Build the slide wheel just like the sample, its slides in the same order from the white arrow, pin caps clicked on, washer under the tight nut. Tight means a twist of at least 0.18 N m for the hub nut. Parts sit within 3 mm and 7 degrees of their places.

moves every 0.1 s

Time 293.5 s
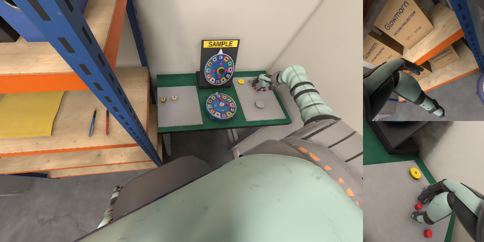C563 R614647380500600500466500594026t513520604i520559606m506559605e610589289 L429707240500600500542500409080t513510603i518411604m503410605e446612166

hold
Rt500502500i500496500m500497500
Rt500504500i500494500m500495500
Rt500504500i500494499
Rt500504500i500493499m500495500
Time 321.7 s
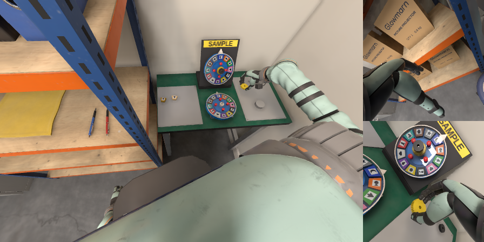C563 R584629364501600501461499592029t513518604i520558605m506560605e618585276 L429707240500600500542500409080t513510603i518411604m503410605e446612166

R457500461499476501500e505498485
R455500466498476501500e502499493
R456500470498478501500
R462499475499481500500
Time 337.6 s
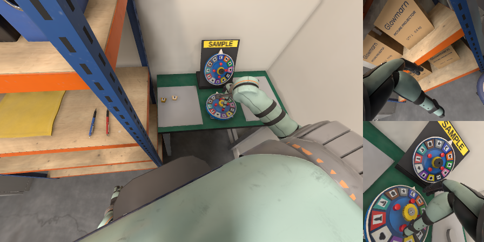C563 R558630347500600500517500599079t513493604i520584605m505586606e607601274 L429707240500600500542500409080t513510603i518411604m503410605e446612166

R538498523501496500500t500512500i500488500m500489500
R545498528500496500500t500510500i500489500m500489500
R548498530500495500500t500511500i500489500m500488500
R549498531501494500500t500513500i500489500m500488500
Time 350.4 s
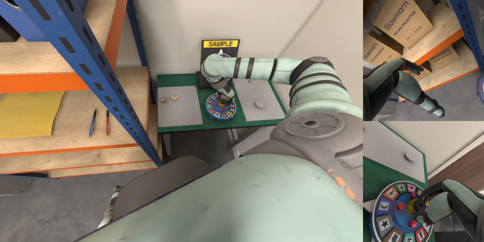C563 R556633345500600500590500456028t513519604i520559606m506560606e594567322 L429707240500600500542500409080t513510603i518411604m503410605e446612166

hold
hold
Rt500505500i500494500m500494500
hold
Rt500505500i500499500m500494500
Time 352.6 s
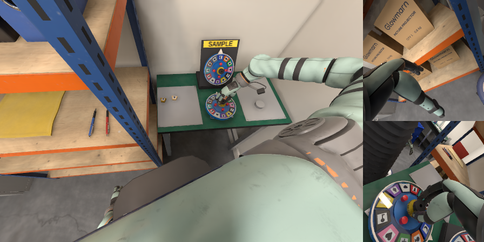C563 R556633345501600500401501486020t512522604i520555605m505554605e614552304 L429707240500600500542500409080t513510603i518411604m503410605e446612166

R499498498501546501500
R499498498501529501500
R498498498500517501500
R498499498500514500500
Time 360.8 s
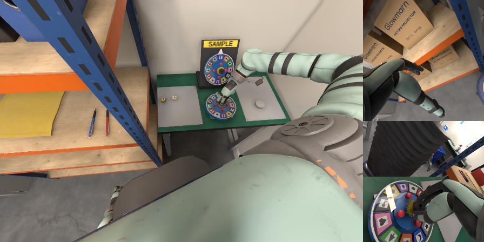C564 R556634345501600500415501448020t512522604i521555606m505554604e609555310 L429707239500600500542500409080t513510603i518411604m503410605e446612166

R500498498501555501500t503511497m500498499
R499498498501555501500
R499498498500544501500
R499498498500527501500
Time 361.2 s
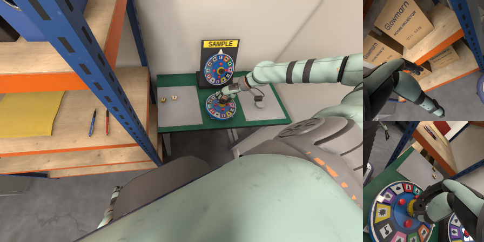C563 R556633345501600500401501517020t512522604i521555606m505554604e615544302 L429707240500600500542500409080t513510603i518411604m503410605e446612166

R498498498501516501500
R499499498501513500500
R499499498500513500500
R498498498500513500500
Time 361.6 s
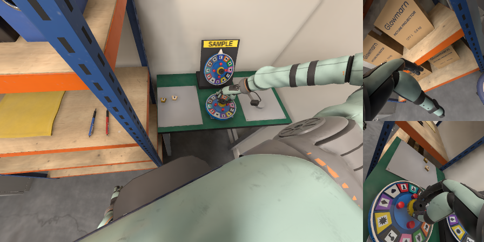C563 R556634345500600500407500538020t512522604i521555606m505554604e616541300 L429707240500600500542500409080t513510603i518411604m503410605e446612166

R499498498500513500500e496488504
R499498498500513500500t505511498m500498500
R498498498500513500500
R498498497500513500500
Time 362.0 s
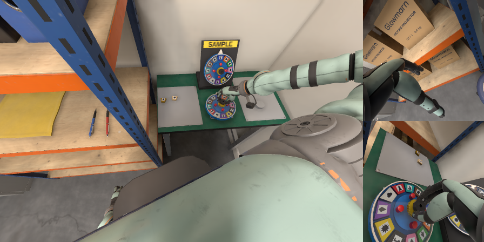C563 R556634345500600500417500556020t512522604i520555606m505554605e615537302 L429707240500600500542500409080t513510603i518411604m503410605e446613166

R498499497500514499500
R498499498500515500500
R498498499501516500500
R498499499501516500500
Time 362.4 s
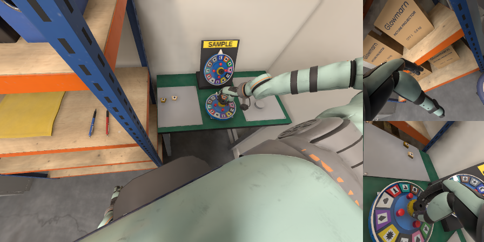C563 R556634345500600500432500574020t512522604i520555606m505554605e617540299 L429707240500600500542500409080t513510603i518411604m503410605e446613166

R498499499500515500500
R498498499500516500500
R498499499501529499500
R498499499501546499500t506512497i498493498
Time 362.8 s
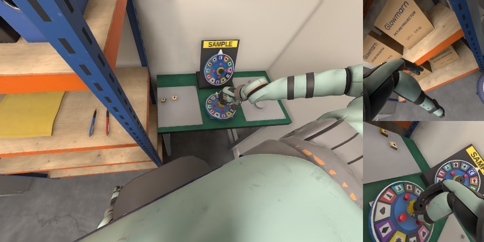C563 R556634345500600499465501594020t512522604i520555606m505554605e618545297 L429707240500600500542500409080t513510603i518411604m503410605e446613166

R498498499501555500500
R498499499501556500500
R498499499500556499500
R498499500500554499500
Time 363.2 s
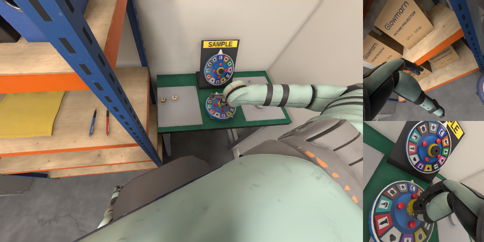C563 R556634345499600499549501587020t513522604i520556606m505554605e614567299 L429707240500600500542500409080t513510603i518411604m503410605e446613166

R497498500501536498500
R496498500501513498500
hold
hold
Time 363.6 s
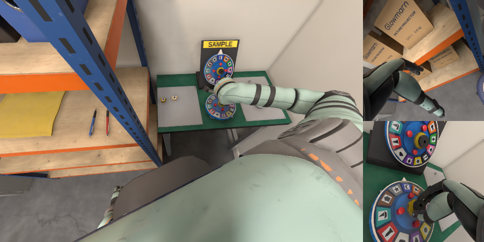C563 R556634345500600501566500575020t513523604i520556606m505555605e609577302 L429707240500600500542500409080t513510603i518411604m503410605e446613167

R499498500500500500500
Rt503511497
hold
hold
R499498500500500500500
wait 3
R499499500500499499500t502509498i499493498m501498499
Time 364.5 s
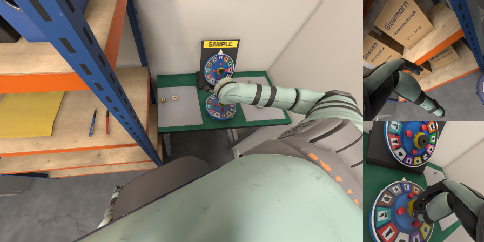C563 R556634345499600500567500574020t513523604i520556606m505555605e609577302 L429707240500600500542500409080t513510603i518411604m503410605e446613166

R498499500500496499500t501503499i500497499m500499499
R498498500500488499500t500499500i500501500m500501500
R498498500500479499500i500501500
R499499500499464500500t500498500i500502500m500502500
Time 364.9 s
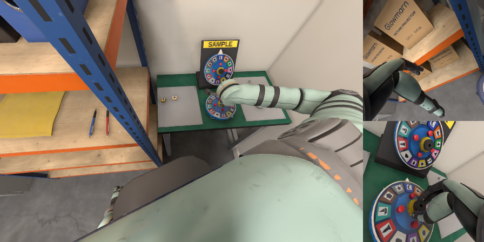C563 R556634345500600500553499585023t512521604i520558606m505556605e612574300 L429707240500600500542500409080t513510603i518411604m503410605e446613166

R499498499499450500500t500498500i500502500m500502500
R499497499500443500500t500497500i500503500m500502500
R499498499500443501500i500502500m500502500
R500498499500447501500t500499500
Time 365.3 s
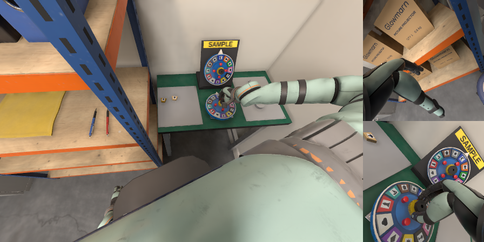C563 R556634345501600500475501597028t512519604i520560606m505559605e619551296 L429707240500600500542500409080t513510603i518411604m503410605e446613167

R500499499499450500500
R500498500500461500500
R500497501500476501500
R500498500500485501500
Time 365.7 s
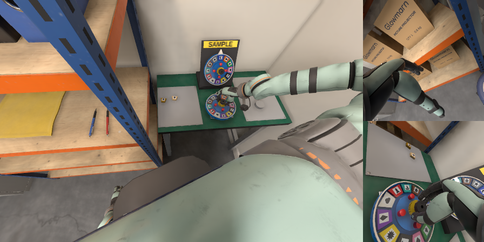C563 R556634344501600500426501567029t512519604i520561606m505560605e617540299 L429707240500600500542500409080t513510603i518411604m503410605e446613166

R500498500500487501500i500499499
R500498499499487500500
R500498500500487499500m501500500
R500499499500487499500
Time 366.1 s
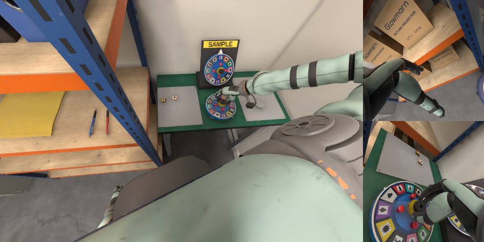C563 R556634345501600500414501551028t512518604i520559605m505560605e615537302 L429707240500600500542500409080t513510603i518411604m503410605e446613166

R499499499500487500500
R499498499500485500500
R499498499500470500500
R499499499500453500500
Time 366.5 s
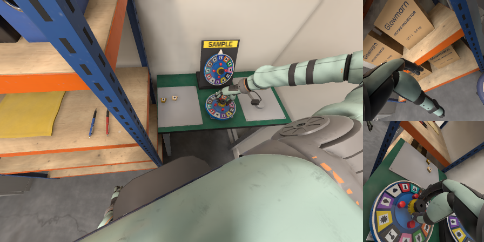C563 R556634345501600500403501523028t512518604i520559605m506559605e615541302 L429707240500600500542500409080t513510603i518411604m503410605e446613166

R499498499499445501500
R499498499499444500500e485526521
R499498500500444499500
R499498500500443499500
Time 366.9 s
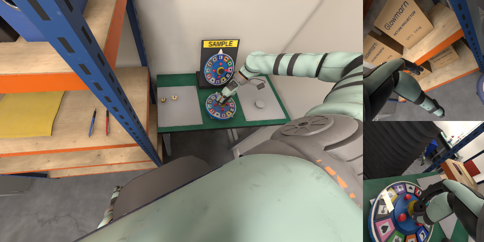C564 R556634344499600501419500442028t512518604i520559605m506559605e609553310 L429707239500600500542499409080t513510603i518411604m503410605e446612166

R499498499500443499500
R500499499500443498500t500501500
R500499500500443498500
R499499500501443498500e476505518
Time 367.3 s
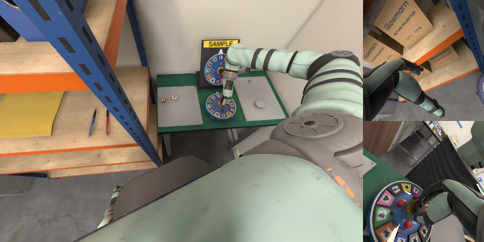C564 R556634344498600500493499400028t513519604i520559605m506559605e599561319 L429707239500600500542499409080t513510603i518411604m503410605e446612166

R499498500501444498500
R500498499501444498500
R500498499501443498500
R500498499501446499500
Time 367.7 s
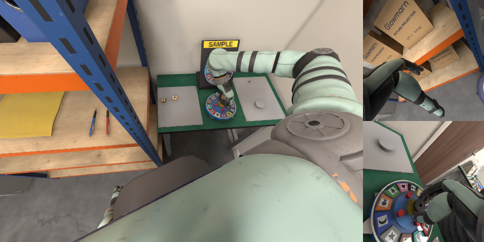C563 R556634344499600499571500430028t513519604i520559605m506559605e593562323 L429707240500600500542499409080t513510603i518411604m503410605e446613166

R500498500501465499500
R500498500501488499500
hold
hold
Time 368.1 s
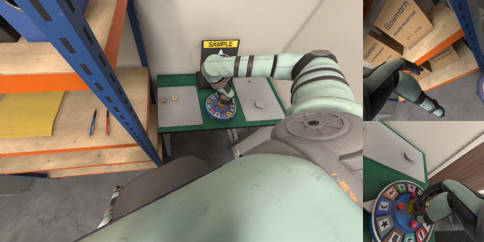C563 R556634345500600500589500455028t513519604i520559605m506559605e593563323 L429707240500600500542500409080t513510603i518411604m503410605e446612166

Rt500505500i500496500m500495500
hold
Rm500494500
Rt500500499i500501500m500498499
Rt500504499i500499500m500497499
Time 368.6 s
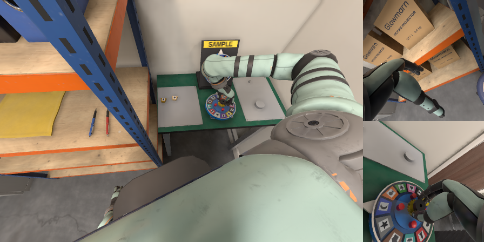C563 R556634345500600500589500455023t513522604i520558605m506557606e593563323 L429707240500600500542500409080t513510603i518411604m503410605e446613166

Rt501509498i500496499m499496498
Rm499495498
Rt501507498i500497499
R500498499500505500500i499496499
R500498499500517500500
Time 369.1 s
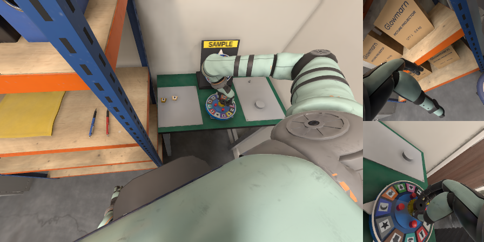C563 R556634345500600500586500449021t513523604i520557605m505556605e593563323 L429707240500600500542500409080t513510603i518411604m503410605e446612166

R500498499500531500500
R500499499500545500500
R500498499501553500500t501508498
R500498499501556500500t501509498i500496499
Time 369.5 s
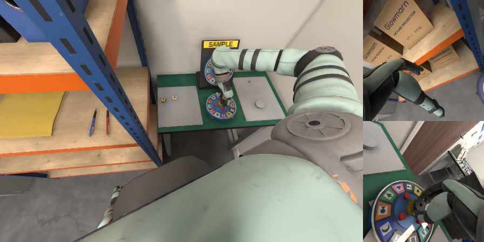C563 R556634345501600500532500405020t512523604i520557605m505555605e594561323 L429707240500600500542499409080t513510603i518411604m503410605e446612166

R500498499500556501500t501510498i499495499m500496499
R500498498500556501500
R500498498500556500500t502510498
R500498498500556501500
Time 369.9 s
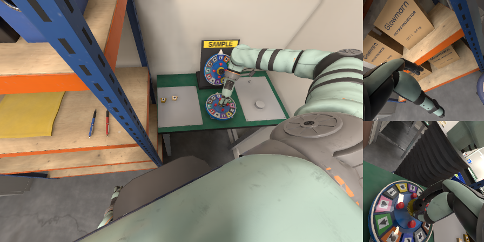C563 R556634345501600500449500414020t511523604i520556605m505554605e602558317 L429707239500600500542499409080t513510603i518411604m503410605e446612166

R500498498501556501500e526480476
R500498498501556500500
R499499498500556501500
R499499498501556501500
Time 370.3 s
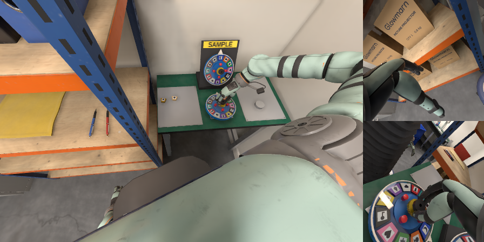C563 R556634345501600500401501483020t511523604i519556605m505554605e612549307 L429707240500600500542500409080t513510603i518411604m503410605e446613166

R499498497501547501500
R499498497501529501500
R498498498500516501500
R498498498500511501500
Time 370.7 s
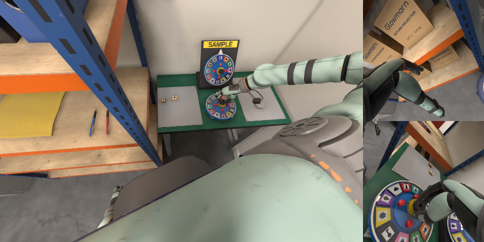C563 R556634345500600500403500523020t511523604i519556605m505554605e615542302 L429707240500600500542500409080t513510603i518411604m503410605e446613166

R498499498500510500500
R498499498500510500500t504511497
R498498498500511500500
R498499498500511500500
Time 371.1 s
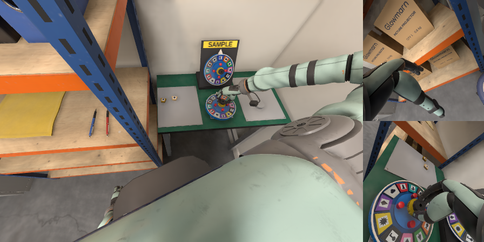C563 R556634345500600500409500541020t511523604i519556605m505554605e615539302 L429707240500600500542500409080t513510603i518411604m503410605e446613166

R498499498500510500500
R498499498500510499500
R498499497500511500500
R497498497500512500500e501499498
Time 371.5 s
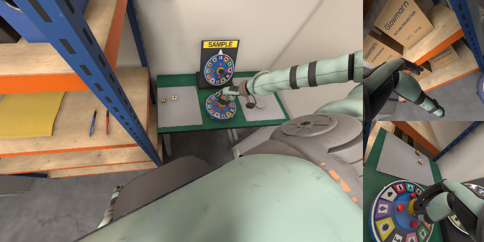C563 R556634345500600499417501556020t511523604i519556605m505555605e614537302 L429707240500600500542500409080t513510603i518411604m503410605e446613166

R497498498500513500500
R498498498501513500500
R498499498501513500500
R497499498500514500500
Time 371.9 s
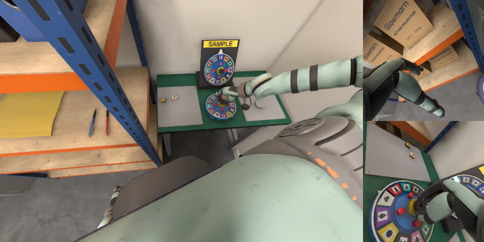C563 R556634345501600500430501572020t511523604i519556605m505555605e616539300 L429707240500600500542500409080t513510603i518411604m503410605e446612166

R498498499500514500500
R498498499501513500500
R497499499501516500500
R497499498500532500500
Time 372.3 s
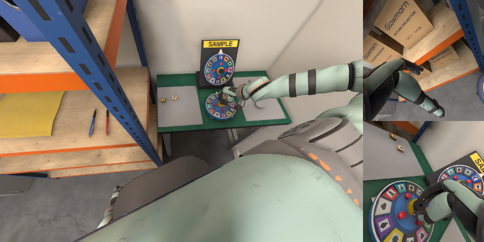C563 R556634345501600500452501588020t511523604i519556605m505554605e617541299 L429707240500600500542500409080t513510603i518411604m503410605e446612166

R498499499500548500500
R498499499501555500500t505511497
R498499499501556500500
R497499499501556499500
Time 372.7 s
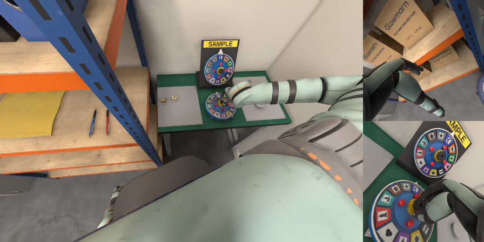C563 R556634345499600500533501594020t513523604i519556605m505554605e616558301 L429707240500600500542500409080t513510603i518411604m503410605e446612166

R497498500500552499500
R497498500500530499500
R497498500501510498500
hold
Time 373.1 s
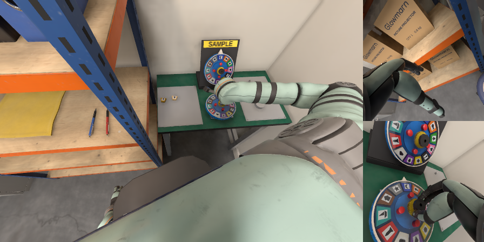C563 R556634344500600500566500575020t513524604i519557605m505555605e609572305 L429707240500600500542500409080t513510603i518411604m503410605e446612166

hold
R499498500500500500500
hold
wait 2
R498498500500499500500t502508498m501497499
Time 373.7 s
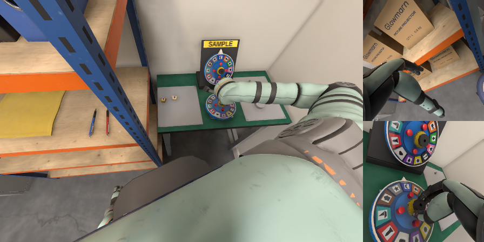C563 R556634345500600500567500575020t513524604i519557605m505555605e609572305 L429707240500600500542500409080t513510603i518411604m503410605e446612166

R498498501500496500500t501504500i500498500m500499500
R498498501500488500500t500499500i500501500m500501500
R498498500500478500500t500499500
R498499500500464500500t500499500i500502500m500502500
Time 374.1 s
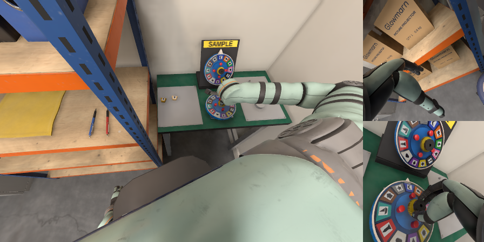C563 R556634345500600500552500586023t512522604i519558605m505556605e612568303 L429707240500600500542500409080t513510603i518411604m503410605e446612166

R499499500500451500500t500499500i500502500
R499498499500444500500
R499497499500443500500i500499500
R500498499500447501500t500500499i500499500
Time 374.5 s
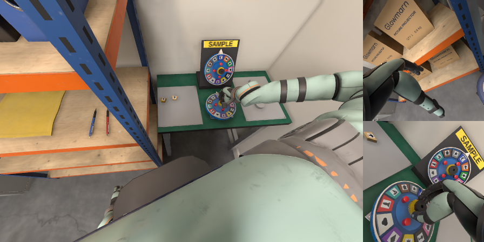C563 R556634345501600500475501597026t513520604i519560605m505558605e618549298 L429707240500600500542500409080t513510603i518411604m503410605e446612166

R500499499499452501500
R500498499500463501500
R500497500500478501500
R500498500500487500500
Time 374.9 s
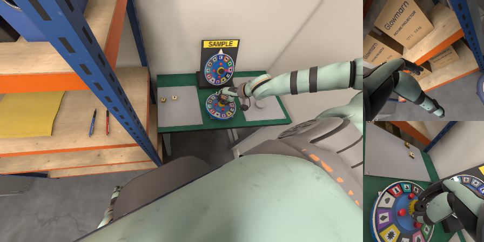C563 R556634344501600500427500569026t513520604i519559605m505558605e617540299 L429707240500600500542500409080t513510603i518411604m503410605e446612166

R500498500500489500500
R499498499499490501500
R499499499499490500500t499501501
R500499500500490499500e492492508
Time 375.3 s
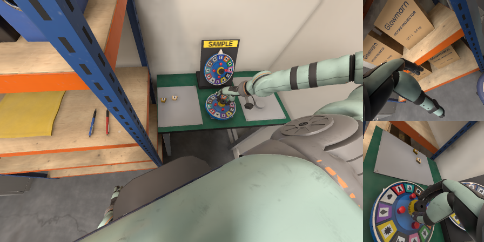C563 R556634345500600499418500558026t513520604i519559605m505558605e615537302 L429707240500600500542500409080t513510603i518411604m503410605e446612166

R500498500501490500500t500501500
R500498499500489500500e498500502
R499499498499489500500
R498498499500489500500m500501500
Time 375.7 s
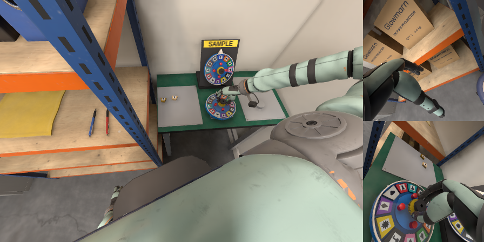C564 R556634345500600500410500543025t513520604i519559605m505558605e614536303 L429707239500600500542499409080t513510603i518411604m503410605e446612166

R499498499500479500500
R499498499500462500500
R499498500500450500500
R499499500500446500500
